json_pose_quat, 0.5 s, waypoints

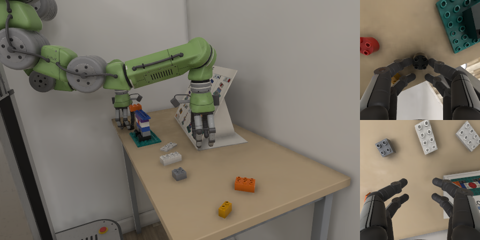R 504 -331 76, -1 1 -100, 29 96 1, 49, tips 18 -32 146, 18 33 146, -18 33 146, -18 -33 146. L 340 124 21, 0 0 -100, -50 -86 0, 30, tips 18 23 147, 18 -23 147, -18 -16 147, -18 18 146. Base. Camera 199 -948 363, 34 89 -31, 92 -38 -8
{"right": {"position": [0.504, -0.331, 0.076], "rotation": [0.004, -0.146, -0.989, -0.005], "gripper": 0.049, "thumb": [0.018, -0.032, 0.146], "index": [0.018, 0.033, 0.146], "middle": [-0.018, 0.033, 0.146], "ring": [-0.018, -0.033, 0.146]}, "left": {"position": [0.340, 0.124, 0.021], "rotation": [0.002, -0.965, 0.260, -0.001], "gripper": 0.030, "thumb": [0.018, 0.023, 0.147], "index": [0.018, -0.023, 0.147], "middle": [-0.018, -0.016, 0.147], "ring": [-0.018, 0.018, 0.146]}, "base": [0.000, 0.000, 0.000]}

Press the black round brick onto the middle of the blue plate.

{"right": {"position": [0.522, -0.458, 0.060], "rotation": [0.002, -0.317, -0.949, -0.002], "gripper": 0.050, "thumb": [0.019, -0.032, 0.146], "middle": [-0.018, 0.034, 0.146]}, "left": {"rotation": [0.002, -0.966, 0.260, -0.001], "thumb": [0.018, 0.024, 0.146], "index": [0.018, -0.022, 0.147], "middle": [-0.018, -0.007, 0.146], "ring": [-0.018, 0.009, 0.147]}}
